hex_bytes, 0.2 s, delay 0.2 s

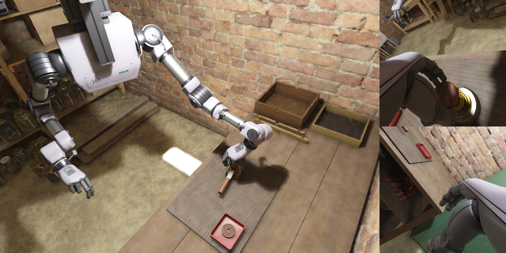R -527 844 555, 10 93 -35, 85 -26 -46, 66, tips 15 6 125, 24 87 125, 5 87 126, -11 40 66, -27 38 59. L 150 884 714, -1 100 0, 100 1 10, 57, tips 15 -10 124, 24 -83 125, 5 -82 125, -11 -41 61, -27 -38 54. Base. Camera 982, -5 66 75, 100 8 0

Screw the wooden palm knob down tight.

8008008008008008004F58008008008008008008008008008008008008008008007FF8058007FB7FE3166C4800800800800800800800800800800800800800800800800800800
